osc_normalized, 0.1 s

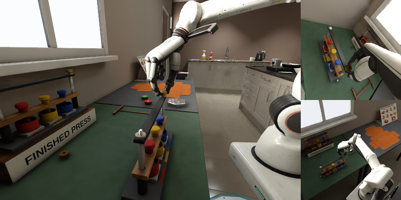R 487 -74 195, 0 0 -100, 88 48 0, 9, tips 15 45 176, 27 88 177, 9 63 99, -14 59 88, -31 58 80. Base. Camera 509 453 337, 4 -94 -33, -100 -4 0

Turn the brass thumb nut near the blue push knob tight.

[0.000, 0.000, 0.000, 0.000, 0.000, 0.000, 1.00, 0.008, 0.003, 0.001, 0.000, 0.000, 0.000, 0.000, 0.000, 0.000, 0.000, 0.000, 0.000, 0.000, 0.000, 0.000, 0.000, 0.000, 0.000]
